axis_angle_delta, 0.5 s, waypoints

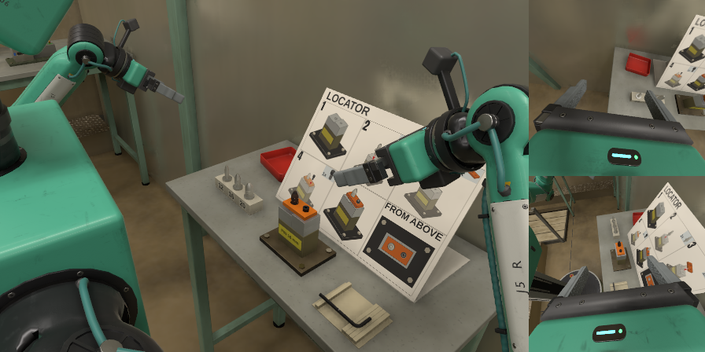R 495 -126 1164, 5 80 -60, 100 1 10, 110. L 418 467 1101, 78 1 -62, 3 -100 2, 110. Base. Camera 100 -443 1442, 47 71 -53, 84 -55 0

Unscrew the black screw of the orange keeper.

right position: 0.1 0.3 0.0; rotation: -0.85 0.53 0.01 0.2
left position: 0.1 0.3 -0.1; rotation: -0.84 0.54 0.01 0.2
base: -0.9 -2.4 0.9
